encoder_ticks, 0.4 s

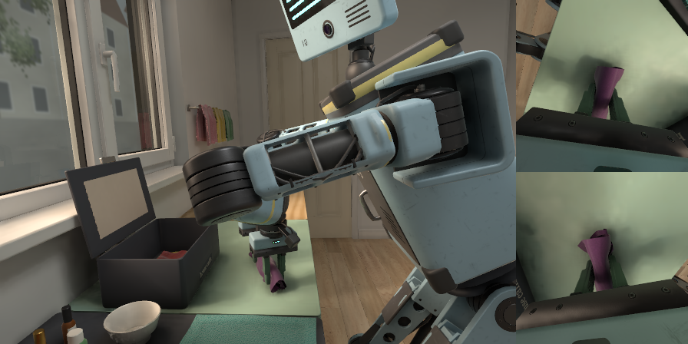R joints 108 30 -110 115 74 -67 -24, 384 -89 15, -3 8 -100, -92 -39 0, 26. L joints 105 22 -109 121 66 -72 37, 335 40 17, 2 -7 -100, 92 38 -1, 25. Torso joints 410. Base. Camera 266 774 389, 13 -98 -14, -99 -12 -5
3275,2390,797,3362,2893,1284,1771,26,3245,2293,802,3425,2798,1228,2472,25,410,0,0,2048

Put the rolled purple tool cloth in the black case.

3276,2390,797,3361,2894,1284,1765,23,3245,2293,802,3425,2798,1227,2472,22,410,0,0,2048
